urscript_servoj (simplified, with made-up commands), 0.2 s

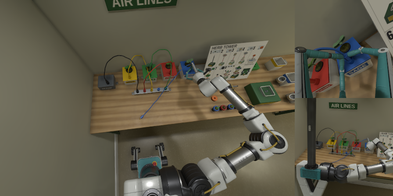R joints 133 75 -115 100 -126 32 25, 820 -418 109, 90 0 -43, -40 -38 -83, 7, tips 0 -7 162, 13 9 169, -6 -3 163. Torso joints 131. Base. Camera 314 -16 848, 36 -4 -93, -12 -99 -1
servoj([2.3155, 1.3098, -2.0042, 1.7367, -2.2077, 0.5599, 0.4373])
rq_move(245)
set_thumb([0.000, -0.007, 0.162])
set_index([0.013, 0.009, 0.169])
set_middle([-0.006, -0.003, 0.163])
set_torso([0.131])
set_base([0.000, 0.000, 0.0000])

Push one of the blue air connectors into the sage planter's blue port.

servoj([2.3154, 1.3118, -2.0030, 1.7405, -2.2099, 0.5608, 0.4415])
rq_move(255)
set_thumb([0.000, -0.011, 0.163])
set_index([0.006, 0.003, 0.162])
set_middle([-0.008, 0.002, 0.163])
set_base([0.000, 0.000, -0.0001])
